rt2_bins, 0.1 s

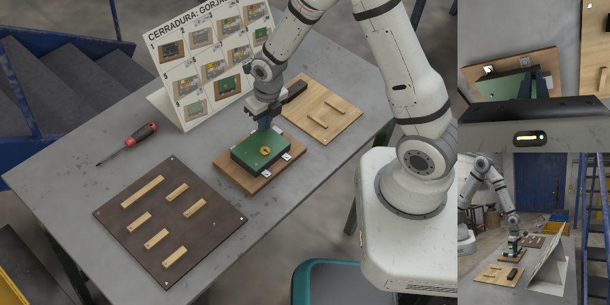R 406 -230 55, 0 0 -100, -74 -68 0, 8. Base. Camera 415 720 1124, 6 -62 -78, -100 -9 0

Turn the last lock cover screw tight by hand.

0 128 128 129 128 128 87 255 128 128 128
